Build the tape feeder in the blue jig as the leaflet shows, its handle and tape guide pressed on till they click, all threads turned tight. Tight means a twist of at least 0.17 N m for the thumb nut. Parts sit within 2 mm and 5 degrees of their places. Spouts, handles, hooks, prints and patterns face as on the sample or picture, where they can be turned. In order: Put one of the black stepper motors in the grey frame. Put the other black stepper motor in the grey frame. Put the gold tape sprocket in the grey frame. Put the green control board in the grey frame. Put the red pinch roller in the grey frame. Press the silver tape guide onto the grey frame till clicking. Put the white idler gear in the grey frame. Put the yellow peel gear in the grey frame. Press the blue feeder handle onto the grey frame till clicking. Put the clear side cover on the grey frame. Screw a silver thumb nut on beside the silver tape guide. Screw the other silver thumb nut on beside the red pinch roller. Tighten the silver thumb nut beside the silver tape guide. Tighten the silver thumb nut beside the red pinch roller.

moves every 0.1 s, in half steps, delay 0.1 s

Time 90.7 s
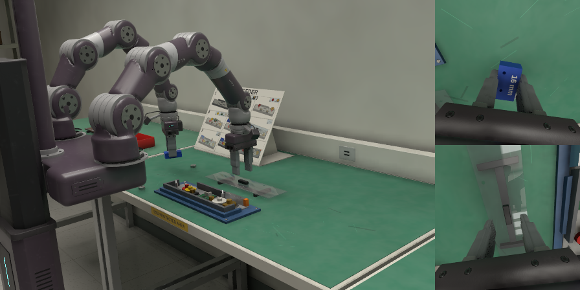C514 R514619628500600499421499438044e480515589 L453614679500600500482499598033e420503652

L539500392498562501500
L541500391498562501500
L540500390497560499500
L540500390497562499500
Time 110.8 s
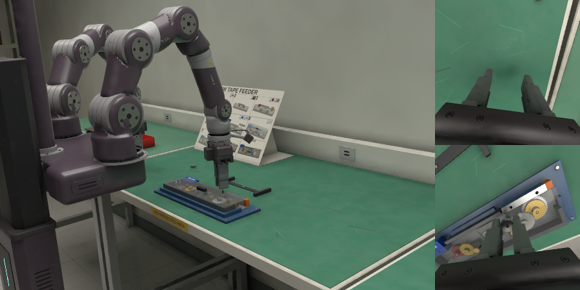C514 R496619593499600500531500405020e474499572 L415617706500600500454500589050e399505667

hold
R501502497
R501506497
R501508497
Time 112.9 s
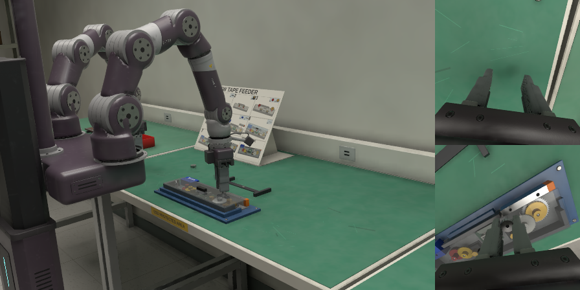C514 R497621593499600500531500405020e475501573 L415617706500600500454500589050e399505667

hold
hold
L513500494
L531500490
L555502486
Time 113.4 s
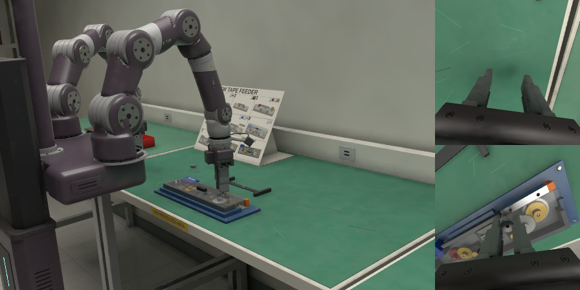C514 R497621593500600500531500405020e475501573 L416618706500600500454500589050e400505667

L576504483
L589506479
L596504478
L597506478
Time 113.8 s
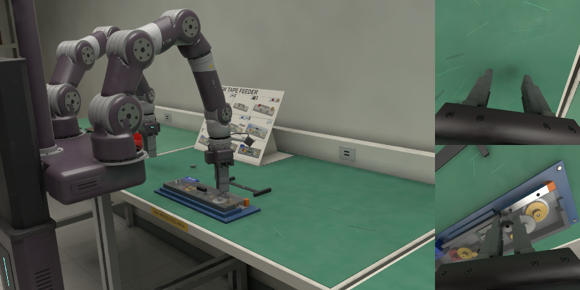C514 R497621593500600500531500405020e475501573 L428619703500600500454500589050e409507665

L597506478
L600506479
L598506479
L590504481
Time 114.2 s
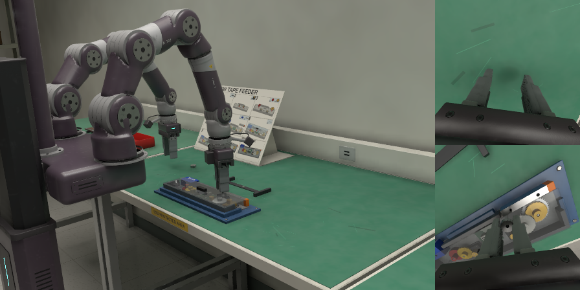C514 R497621593500600500531500405020e475501573 L451620698499600500454500589050e421513662

L576504483500498500500
L553502487
L533502491
L515500495501500497500
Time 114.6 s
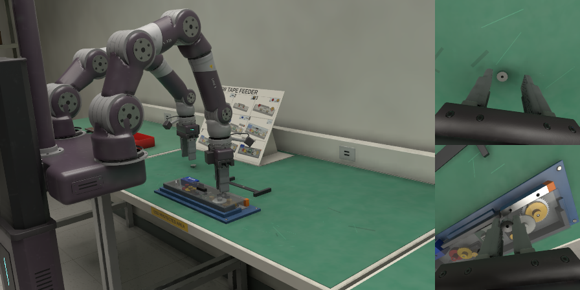C514 R497621593499600500531500405020e475501573 L467621695499600500453500588050e429519659

L504498498
hold
hold
hold
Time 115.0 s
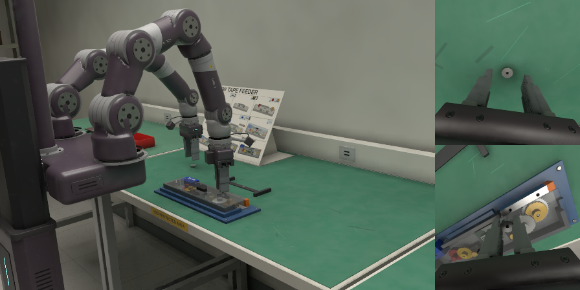C514 R497621593500600500531500405020e475501573 L470622694500600500453500588050e430520659

hold
L497498499
L498498501
L498498501
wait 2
L499522498
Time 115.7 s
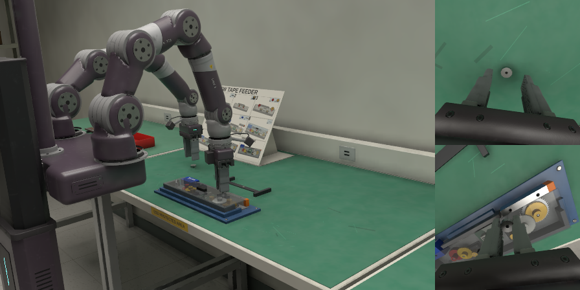C514 R497621593500600500531500405020e475501573 L470622694500600500453500588050e430520659

L501544497
L502546499
L502528499
L500512500
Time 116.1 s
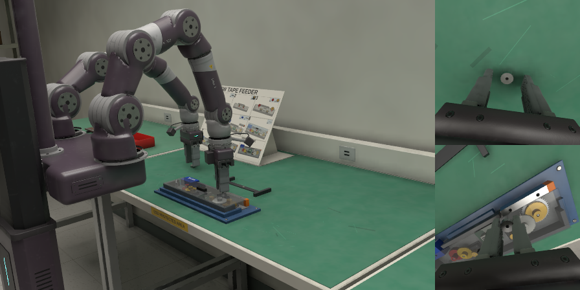C514 R497621593500600500531500405020e475501573 L470629695500600500453500588050e432525660

L499504498500500500460
L499500498500500500460
L499498498500500500460
L497498499500500500490
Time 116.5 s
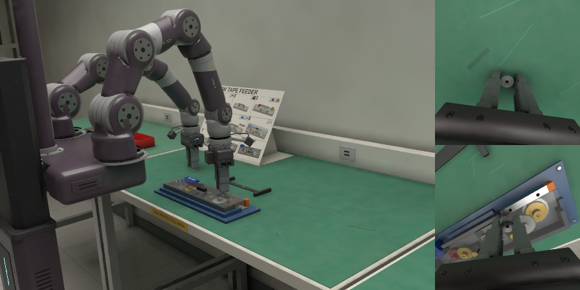C514 R497621593500600500531500405020e475501573 L470631695500600500453500588021e432527661

L497498499502500499490
L499498498502500499490
hold
hold
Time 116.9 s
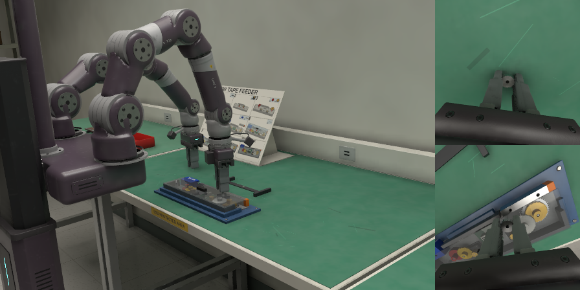C514 R497621593500600500531500405020e475501573 L470631695500600500453499588021e432527660

L499496498500498500500
L499486498500490500500
L498472496500478500500
L497454488500462500500
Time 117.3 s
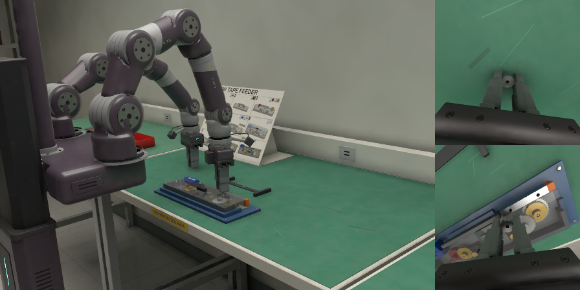C514 R497621593499600500531500405020e475501573 L470630695500600500450499587021e432526660

L495440476500452500500
L492438449500446500500
L488450422498446501500
L484470402498446501500
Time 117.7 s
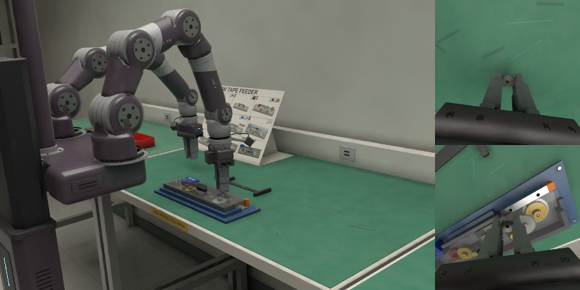C514 R497621593499600500531500405020e475501573 L469619689500600501425500567021e430515656

L483486391498446501500
L483496387500446500500
L483498387500446500500
L481498386498444501500
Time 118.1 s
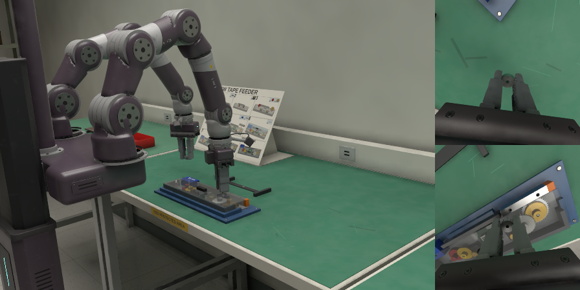C514 R497621593499600500531500405020e475501573 L466616668500600501406500533021e429505644

L481498386498444501500
L483498385498446501500
L482500389497446499500
L485502399499446498500
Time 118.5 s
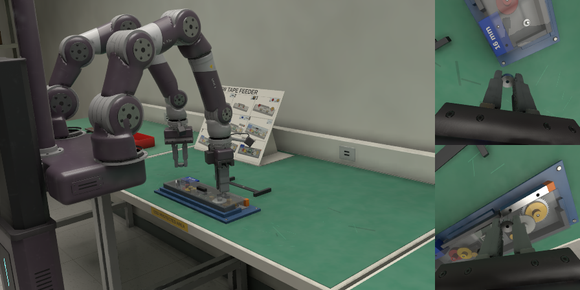C514 R497621593499600500531500405020e475501573 L462615645500600501400500493021e429499631

L485504414498448501500
L489508441498458501500
L493512466497472499500
L497508484499486498500
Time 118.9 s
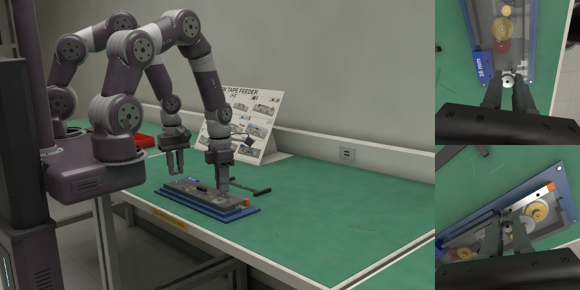C514 R497621593499600500531500405020e475501573 L460616629500600501408500461021e429497621

hold
hold
hold
L501504497
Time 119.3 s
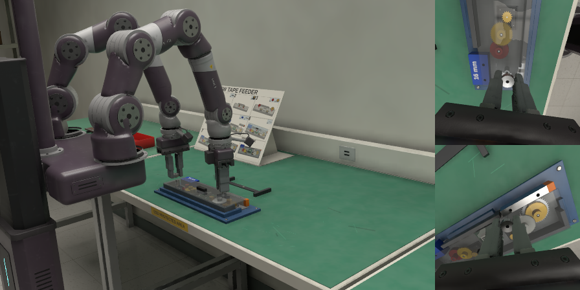C514 R497621593499600500531500405020e475501573 L459618626500600500412500453021e429498620

L503508497
L502508499
L498506501
L498504501
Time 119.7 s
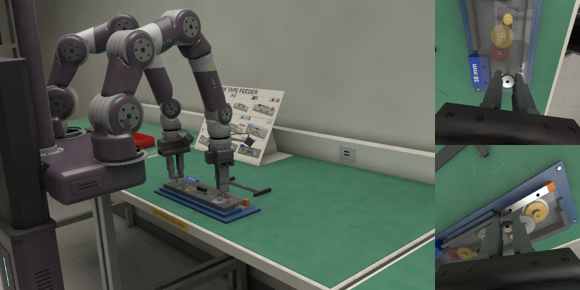C514 R497621593499600500531500405020e475501573 L460619625500600500412500453021e430499620

hold
hold
L497498499
L496498500
hold
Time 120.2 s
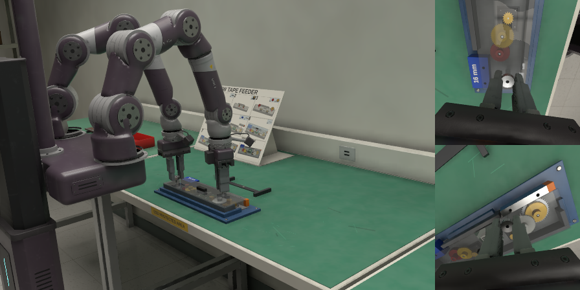C514 R497621593499600500531500405020e475501573 L460620625500600500412500453021e431500620

L497498497
hold
L498498496
L501498497
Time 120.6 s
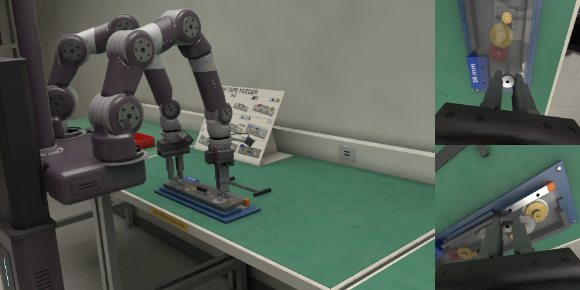C514 R497621593499600500531500405020e475501573 L459620625500600500412500453021e431499620

hold
L500500500
hold
L498502501
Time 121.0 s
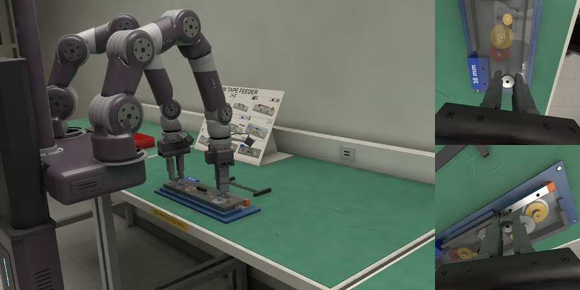C514 R497621593499600500531500405020e475501573 L460620625500600500412500453021e431500620

hold
hold
L496500502
hold
hold
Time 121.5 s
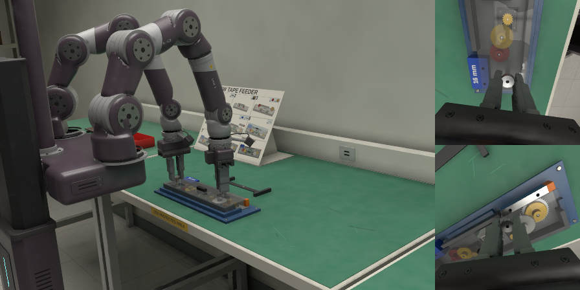C514 R497621593499600500531500405020e475501573 L460620625500600500412500453021e431500620

R499498498499500498500 L500498500
L500498500
L497500499500500500500
hold
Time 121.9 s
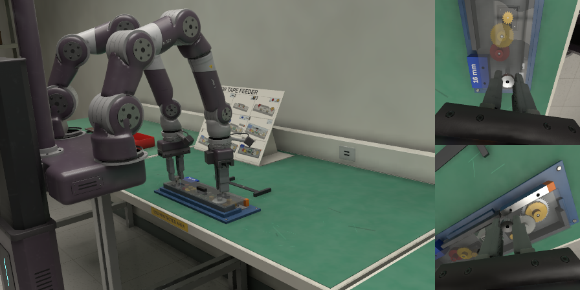C514 R497621593500600500531500405020e475501573 L460620626500600500412500453021e431500621

L497502497
hold
L499500498
L501500497
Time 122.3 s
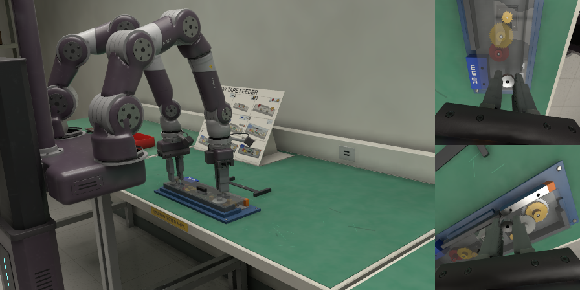C514 R497621593500600500531500405020e475501573 L459621625500600500412500453021e431500620

L501502497
hold
L502500499
hold
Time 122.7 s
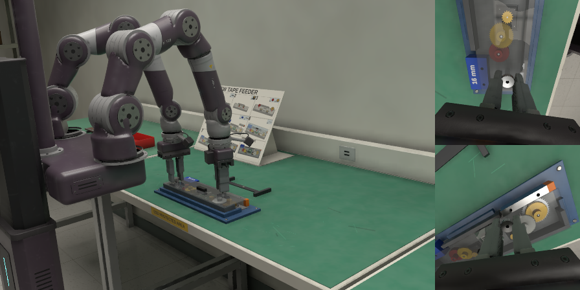C514 R497621593500600500531500405020e475501573 L459621625500600500412500453021e432501620

L503500501
L501500502
L499500503
L498502501
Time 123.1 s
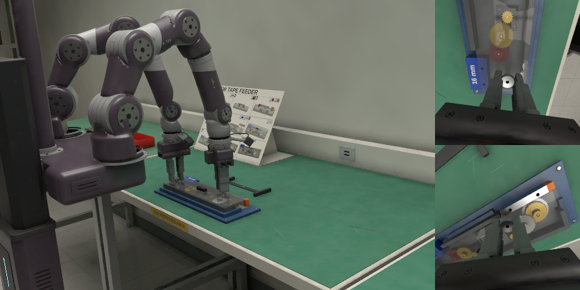C514 R497621593500600500531500405020e475501573 L460621625500600500412500453021e432501621

L496500500
hold
L497502497
hold
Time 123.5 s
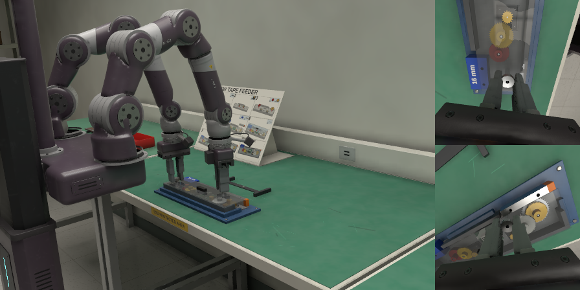C514 R497621593500600500531500405020e475501573 L459621625500600500412500453021e431501621

L498502495
L499500494
L502500495
hold
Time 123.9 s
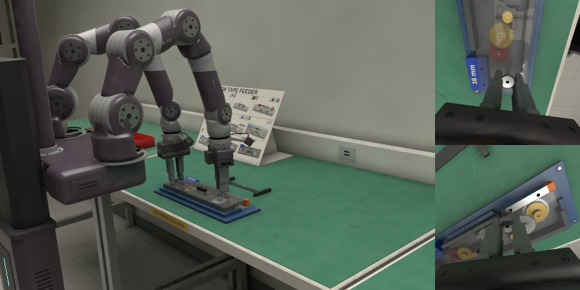C514 R497621593500600500531500405020e475501573 L459621625500600500412500453021e431500620

L503502497
L504502498
L504500500
hold
